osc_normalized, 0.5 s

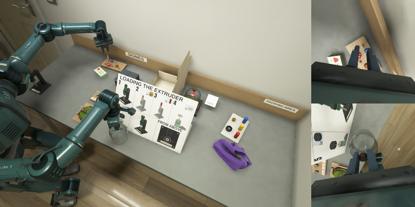R 543 -42 156, -2 1 -100, 0 -100 -1, 20. L 472 595 115, -7 26 -96, 96 28 0, 20. Base. Camera 658 -515 939, 9 59 -80, 99 -14 0

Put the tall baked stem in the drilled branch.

[0.000, 0.000, 0.000, 0.000, 0.000, 0.000, 1.00, 0.014, 0.034, -0.097, -0.005, 0.006, -0.013, 0.64, 0.000, 0.000, 0.000]
